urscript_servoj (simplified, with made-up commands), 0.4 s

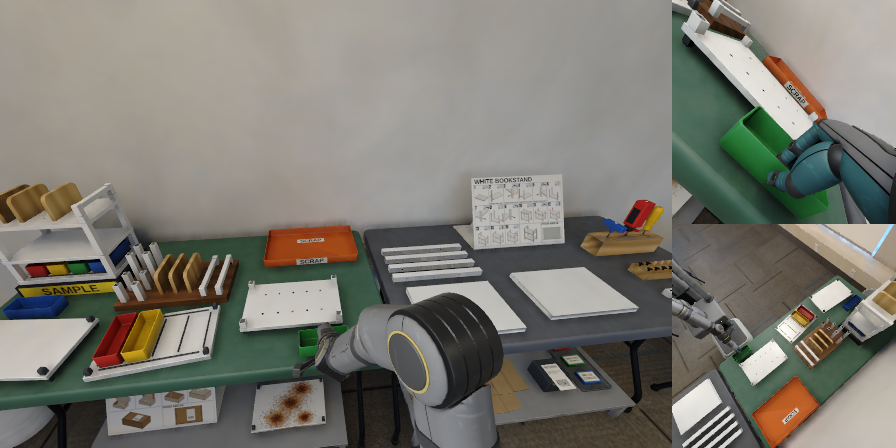R joints -6 22 15 129 47 -27 -34, 490 123 777, 20 0 -98, 98 -1 20, 0, tips 13 31 104, 17 42 105, 4 43 105. Torso joints 444. Base. Camera 29 148 1440, 85 -10 -52, -12 -99 0
servoj([-0.1090, 0.3924, 0.2671, 2.2581, 0.8148, -0.4725, -0.5857])
rq_move(255)
set_thumb([0.013, 0.031, 0.104])
set_index([0.017, 0.042, 0.105])
set_middle([0.004, 0.043, 0.105])
set_torso([0.444])
set_base([0.000, 0.000, 0.0000])

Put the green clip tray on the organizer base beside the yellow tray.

servoj([-0.1467, 0.1447, 0.2063, 2.2406, 0.9767, -0.1807, -0.8805])
set_thumb([0.014, 0.042, 0.100])
set_index([0.017, 0.035, 0.103])
set_middle([0.004, 0.039, 0.103])
set_base([0.000, 0.000, 0.0001])
